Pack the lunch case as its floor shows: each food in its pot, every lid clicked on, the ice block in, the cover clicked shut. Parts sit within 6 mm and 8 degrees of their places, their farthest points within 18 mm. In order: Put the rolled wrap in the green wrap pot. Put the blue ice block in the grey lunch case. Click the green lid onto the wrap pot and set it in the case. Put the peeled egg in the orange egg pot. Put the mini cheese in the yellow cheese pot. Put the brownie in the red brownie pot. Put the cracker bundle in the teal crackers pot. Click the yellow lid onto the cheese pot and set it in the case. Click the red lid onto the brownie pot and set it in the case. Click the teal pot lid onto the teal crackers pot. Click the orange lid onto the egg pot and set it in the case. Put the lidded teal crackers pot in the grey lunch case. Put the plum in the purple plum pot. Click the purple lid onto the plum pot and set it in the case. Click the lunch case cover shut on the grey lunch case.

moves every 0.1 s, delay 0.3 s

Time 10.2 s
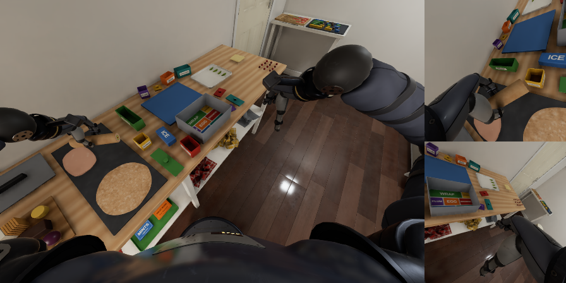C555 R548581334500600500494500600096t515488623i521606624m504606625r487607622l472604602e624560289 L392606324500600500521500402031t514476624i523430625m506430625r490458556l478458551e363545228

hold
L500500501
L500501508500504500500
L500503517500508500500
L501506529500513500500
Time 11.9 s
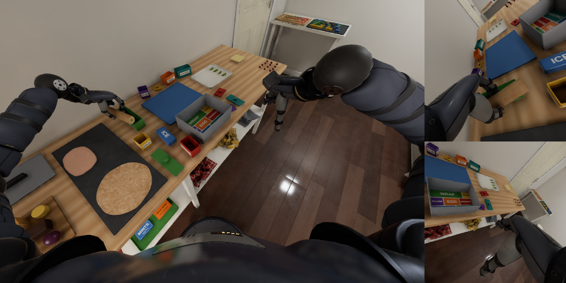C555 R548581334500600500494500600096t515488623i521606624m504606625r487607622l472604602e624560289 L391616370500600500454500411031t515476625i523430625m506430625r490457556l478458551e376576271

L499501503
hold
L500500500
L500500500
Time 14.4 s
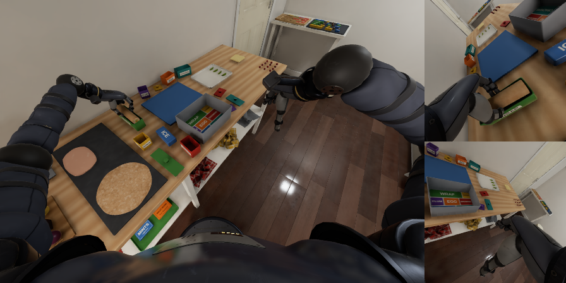C555 R548581334500600500494500600096t515488623i521606624m504606625r487607622l472604602e624560290 L391625381499600500440500420032t515477624i524430625m506430625r490457556l478458551e388578286

Lm500496500r500501503l501503505
Lr500502506l501502505
Ll500500503
Lm500499500r500500502l500500502
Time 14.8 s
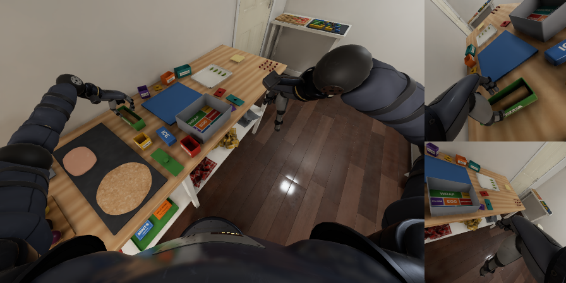C555 R548581334500600500494500600096t515488623i521606624m504606625r487607622l472604602e624560290 L391625381499600500440500420046t515484624i524422625m506423625r490457559l479459554e388578287

Lr500500502l500500502
L500499499t500504500i500496500m500495500
L502492498t500507500i500493500m500493500
L507485496500501500500r500501501e493494495
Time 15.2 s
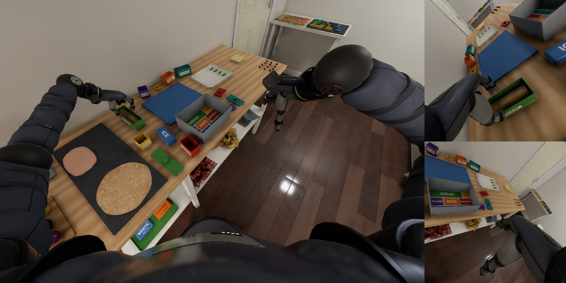C555 R548581334500600500494500600096t515488623i521606624m504606625r487607622l472604602e624560290 L391625381499600500440500420048t515485624i524422625m506422625r490459564l479460558e388578287

L521485489500502500500e488497487
L535490481500502499500
L541497476500503499500
L542501476500503500500
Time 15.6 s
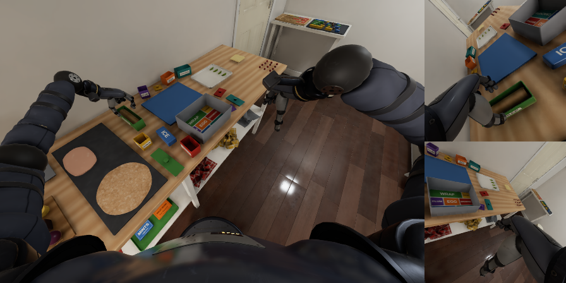C555 R548581334500600500494500600096t515488623i521606624m504606625r487607622l472604602e624560289 L394621380499600500439500421060t514491624i524415625m506415625r490460566l479461560e386577285

L542504477500503500500
L543504478499503499500
L542503477499503499500
L542504477500503500500
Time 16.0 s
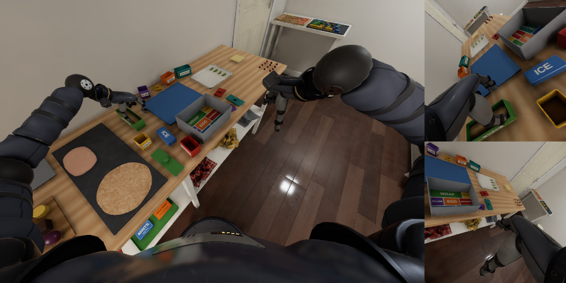C555 R548581334500600500494500600096t515488623i521606624m504606625r487607622l472604602e624560290 L412620370499600500436500424061t514491624i524415625m506415625r490460566l479460560e381579277

L542507477500503500500e499504496
L540509479500503499500
L529511484
L519513489500502499500
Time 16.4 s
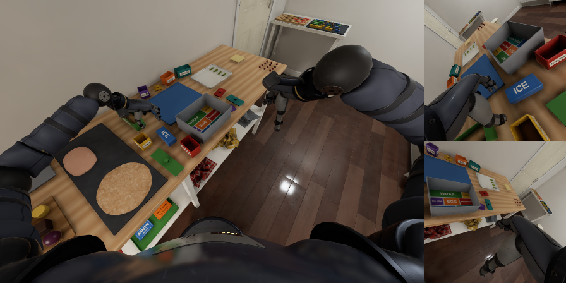C555 R548581334500600500494500600096t515488623i521606624m504606625r487607622l472604602e624560290 L431622360499600500432500426061t514491624i524415625m506415625r490460566l479460560e379582273

L509510495
L503505499
L500501500
hold
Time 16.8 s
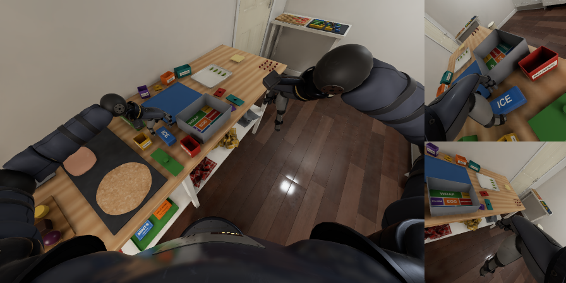C555 R548581334500600500494500600096t515488623i521606624m504606625r487607622l472604602e623560290 L443627354500600500430500429061t514491624i524415625m506415625r490460566l479460560e380584272

hold
L500506500
L500513500
L500515500499500501500
L500514500
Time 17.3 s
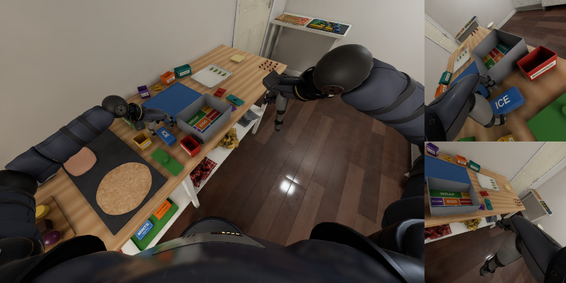C555 R548581334500600500494500600096t515488623i521606624m504606625r487607622l472604602e623560290 L443628354500600500430501429061t514491624i524415625m506415625r490460566l479460560e380585272

L501511499
L501507499
L500503500
hold
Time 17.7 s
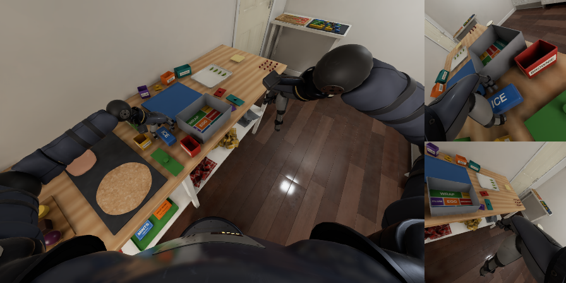C555 R548581334500600500494500600096t515488623i521606624m504606625r487607622l472604602e624560290 L443634354500600499430499429061t514491624i524415625m506415625r490460566l479460560e382587272

hold
L500500500t501494500i500505500m500504500
L500501500m500505500
Lt500494500i500505500
Lt500496500i500505500m500505500
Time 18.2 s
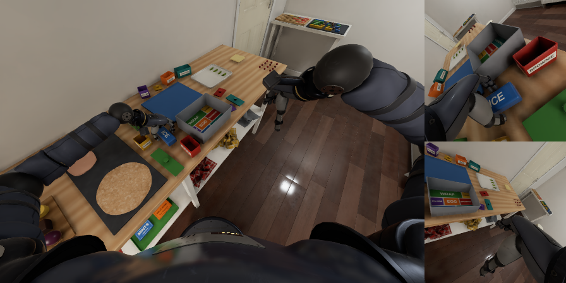C555 R548581334500600500494500600096t515488623i521606624m504606625r487607622l472604602e624560290 L443636354500600499430499429061t514491624i524415625m506415625r490460566l479460560e382588272

Lt500496500i500505500m500505500
Li500505500
Lt500501500i499500500m500501500
Lt500493500i499503500m500502500r500500499l500500499
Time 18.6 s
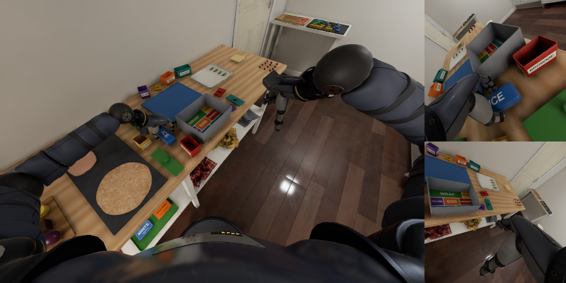C555 R548581334500600500494500600096t515488623i521606624m504606625r487607622l472604602e624560290 L443636354500600500430499429049t515485624i524421625m506420625r490460566l479460560e382588272

Lt501485498i499506499m500506499r500500497l500500497
Lt501479496i500510499m500509498l501500497
Lr500500497
Lt501479495i499512498m499511497r500500497l501499498
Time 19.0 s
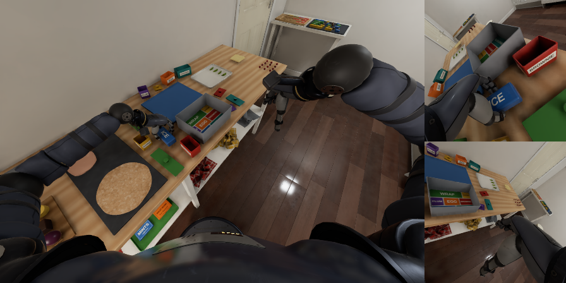C555 R548581334500600500494500600096t515488623i521606624m504606625r487607622l472604602e624560290 L443636354500600500430499429045t515483625i523423625m506423625r490460566l478460559e382588272

Lt502480496r500500497l500500498
L500497500r500500497l500500498
L500494500500499500500r500500497l500500498
L501489500500497500500
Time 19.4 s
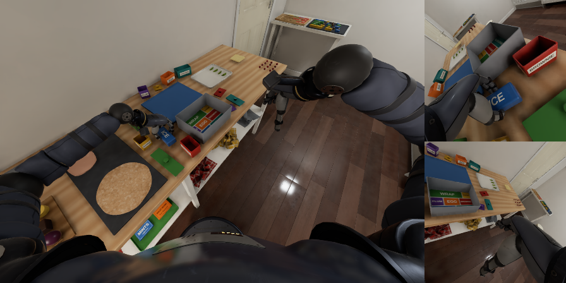C555 R548581334500600500494500600096t515488623i521606624m504606625r487607622l472604602e624560290 L443636354500600500430499429043t515482624i524424626m506424625r490460562l479460556e382588272

L501485500500494500500r500499498l500499498
L501480500500489500500
L501476500500484500500
L502475501500482500500r499499499l500499499
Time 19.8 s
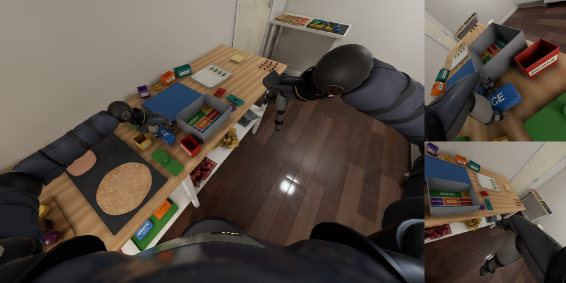C555 R548581334500600500494500600096t515488623i521606624m504606625r487607622l472604602e624560289 L443633354500600499432499426043t515482624i523424625m506424625r491460559l479460553e382587272

L504476501500482500500
L507477501500482500500
L509477502500481500500t501479495r500499499l500500499
L511478503500481500500
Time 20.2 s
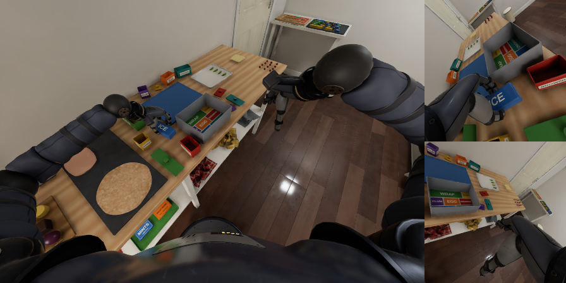C555 R548581334500600500494500600096t515488623i521606624m504606625r487607622l472604602e624560290 L444623354500600499452499412043t515482624i523424625m506424625r490459557l478459552e381585273

L514480504500482500500
L517484505500482500500
L519487505500482501500
L521490506500482501500
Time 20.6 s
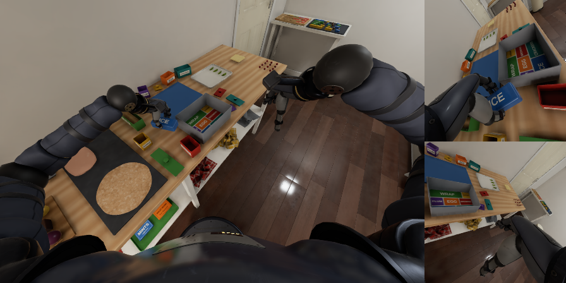C555 R548581334500600500494500600096t515488623i521606624m504606625r487607622l472604602e624560290 L448613355500600500479500402043t515482624i523424625m506424625r490458556l478458551e384585278

L522494506500482500500
L523497506500481500500
L523500506500482500500e531500522
L523501506500482500500
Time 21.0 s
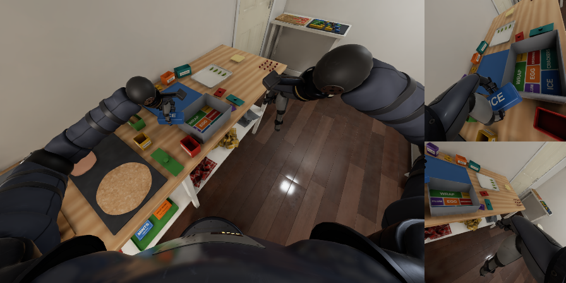C555 R548581334500600500494500600096t515488623i521606624m504606625r487607622l472604602e624560290 L457608358500600500506500400043t515482624i523424625m506424625r490458556l478458551e394586288

L523503506500482500500
L523503506500482500500
L522503506500482501500
L522503506500482501500
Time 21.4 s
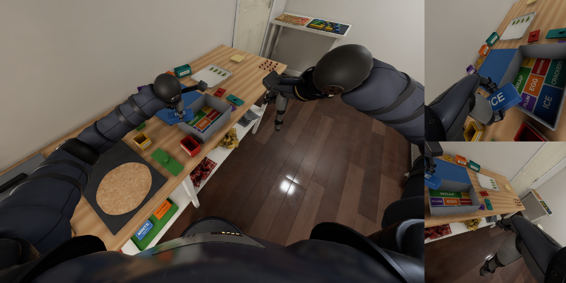C555 R548581334500600500494500600096t515488623i521606624m504606625r487607622l472604602e624560290 L467608361500600500535499406043t515482624i523424625m506424625r490458556l478458551e408587298

L523504506500482500500e534494513
L523504506500482500500e529482515
L522503506500482500500e525473516
L517502505500486500500e520475513
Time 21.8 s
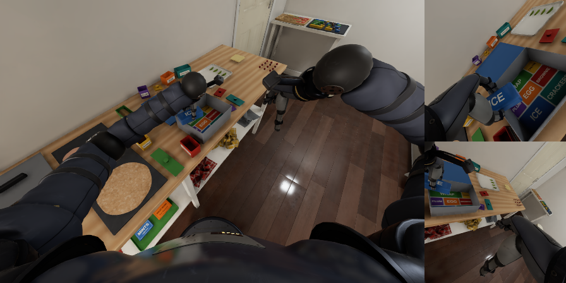C555 R548581334500600500494500600096t515488623i521606624m504606625r487607622l472604602e623560290 L477610364500600499559499419043t515482624i523424625m506424625r490458556l478458551e424588304

L512501504500490500500e515482508
L507500502500494499500e509488505
Le502492503
hold
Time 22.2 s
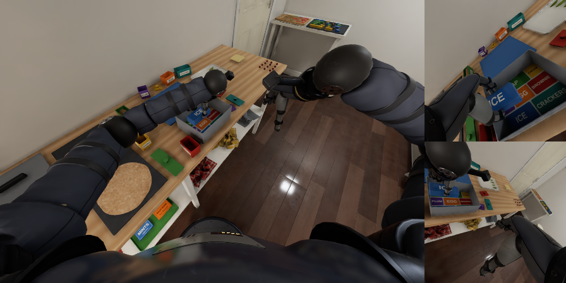C555 R548581334500600500494500600096t515488623i521606624m504606625r487607622l472604602e623560289 L485612367500600499577500436043t515482624i523424625m506424625r490458556l478458551e435579311

L500499500e499494502
L501500499500500500500e499496501
L500499499e499499500
Le499499500
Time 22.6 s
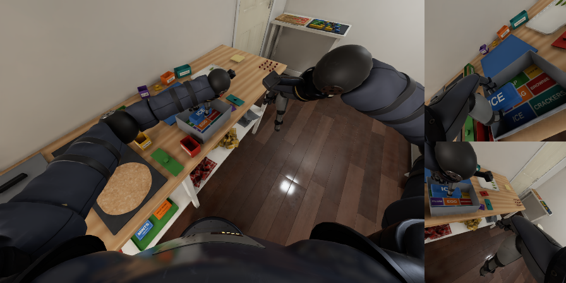C555 R548581334500600500494500600096t515488623i521606624m504606625r487607622l472604602e624560290 L487612367500600499579499439043t515482624i523424625m506424625r490458556l478458551e437575312

Lt500480496r500499500
L500500500
L500505500500499500500
L500511500e500500500
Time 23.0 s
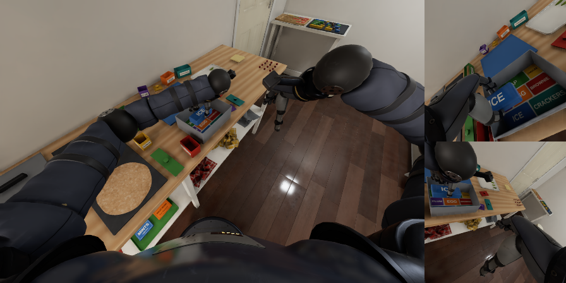C555 R548581334500600500494500600096t515488623i521606624m504606625r487607622l472604602e623560289 L487612367500600499579499439043t515482624i523424625m506424625r490458556l478458551e437574313

L500518500500499500500e498498500
L500522499e498499500
L500524499e499501500
L500525500e500504499
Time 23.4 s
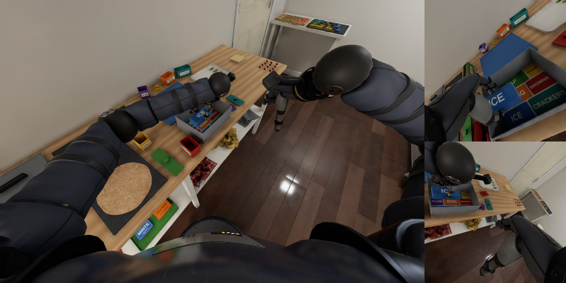C555 R548581334500600500494500600096t515488623i521606624m504606625r487607622l472604602e623560289 L487616367500600499580499440043t514482624i523424625m506424625r490457556l478458551e437574313

L499525500
L499523498
L498518497
L498511497
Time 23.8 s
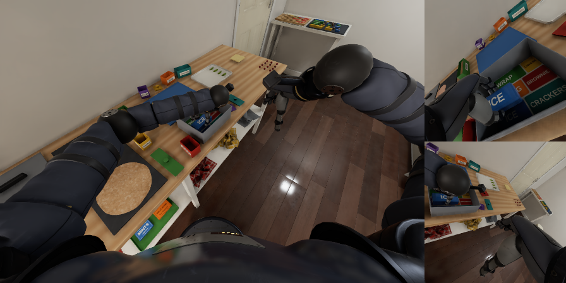C555 R548581334500600500494500600096t515488623i521606624m504606625r487607622l472604602e624560290 L487627367500600499580499440043t514482624i523424625m506424625r490457556l478458551e437575312

L499507498t502479495
L500504499
L500502500
hold
